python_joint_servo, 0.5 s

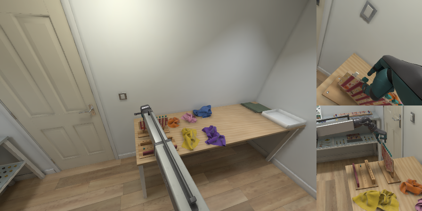R joints -6 92 253 -7 -51 10, 905 94 1029, 8 -1 -100, 100 -2 8, 9, tips 15 28 122, 15 70 123, 7 34 77, -8 29 71, -18 30 62. Torso joints 690. Base. Camera 42 150 1694, 83 -20 -51, -23 -97 0
arm.servo_j([-0.111, 1.612, 0.253, -0.116, -0.893, 0.166])
arm.gripper.move(0.009)
arm.move_thumb(0.015, 0.028, 0.122)
arm.move_index(0.015, 0.070, 0.123)
arm.move_middle(0.007, 0.034, 0.077)
arm.move_ring(-0.008, 0.029, 0.071)
arm.move_little(-0.018, 0.030, 0.062)
torso.move(0.690)
base.move(0.000, 0.000, 0.000)

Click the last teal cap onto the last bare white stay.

arm.servo_j([-0.139, 1.623, 0.173, -0.121, -0.913, 0.176])
arm.gripper.move(0.004)
arm.move_thumb(0.015, 0.031, 0.122)
arm.move_index(0.015, 0.064, 0.122)
arm.move_middle(0.007, 0.036, 0.086)
arm.move_ring(-0.009, 0.031, 0.077)
arm.move_little(-0.018, 0.032, 0.067)
